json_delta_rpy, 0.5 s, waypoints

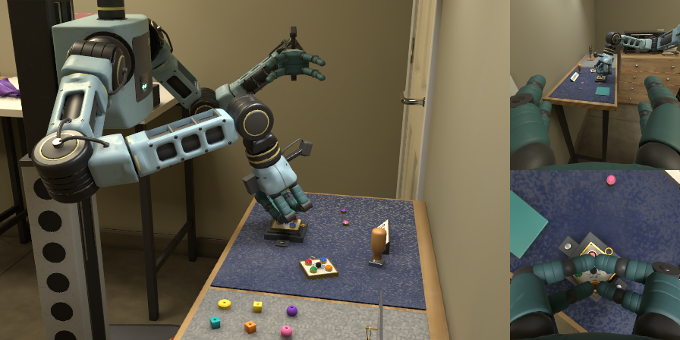R 447 -374 30, 33 18 -93, 48 -88 0, 0, tips 19 -7 108, 19 7 108, -19 9 110, -19 -9 110. L 482 89 227, -1 -100 -7, -100 2 -4, 112, tips 19 66 131, 19 -66 131, -19 -66 131, -19 66 131. Camera 389 -1342 467, -1 94 -33, 100 1 0

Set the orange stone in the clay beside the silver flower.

{"right": {"position": {"x": -0.7, "y": 0.0, "z": -9.9}, "thumb": {"thumb_x": 0.0, "thumb_y": 0.6, "thumb_z": -0.5}, "index": {"index_x": 0.0, "index_y": -0.2, "index_z": -0.1}, "middle": {"middle_x": 0.0, "middle_y": -3.1, "middle_z": -2.3}, "ring": {"ring_x": 0.0, "ring_y": 3.1, "ring_z": -2.3}}, "left": {"position": {"x": -0.2, "y": 0.1, "z": 0.1}, "rotation": {"roll": -0.1, "pitch": -0.1, "yaw": 0.0}}}
